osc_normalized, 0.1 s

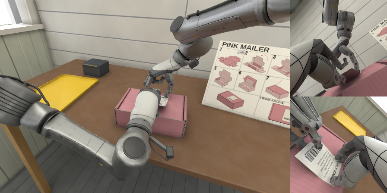R 643 -89 96, 1 1 -100, -16 99 0, 44, tips 14 21 134, 25 81 135, 7 81 135, -11 44 72. L 558 -105 117, 87 14 -46, -46 -8 -89, 11, tips 15 -31 135, 17 -69 136, 7 -47 80, -11 -43 71. Base. Camera 122 -234 411, 79 31 -52, 38 -92 3

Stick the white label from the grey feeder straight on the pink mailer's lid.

[0.000, 0.000, 0.000, 0.000, 0.000, 0.000, 0.13, 0.000, 0.000, 0.000, 0.000, 0.000, 0.000, 0.000, 0.000, 0.000, 0.000, 0.000, 0.000, -0.062, -0.002, 0.007, 0.000, 0.000, 0.000, 0.83, 0.000, 0.000, 0.000, 0.000, 0.000, 0.000, 0.000, 0.000, 0.000, 0.000, 0.000, 0.000, 0.000, 0.000, 0.000]
